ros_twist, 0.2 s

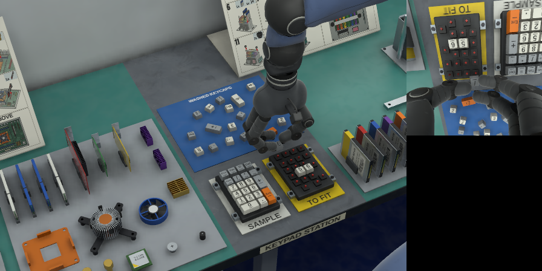R 688 12 901, 1 0 -100, 2 100 0, 5, tips 0 -16 159, 15 16 161, -15 8 159. Camera -237 438 1964, 67 -19 -72, -31 -95 -3

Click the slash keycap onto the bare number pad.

twist: {linear: {x: -0.099, y: -0.066, z: -0.010}, angular: {x: -0.03, y: 0.00, z: -0.07}}
gripper: {position: 0.000}
thumb: {thumb_x: 0.000, thumb_y: 0.000, thumb_z: 0.000}
index: {index_x: 0.000, index_y: 0.000, index_z: 0.000}
middle: {middle_x: 0.000, middle_y: 0.000, middle_z: 0.000}
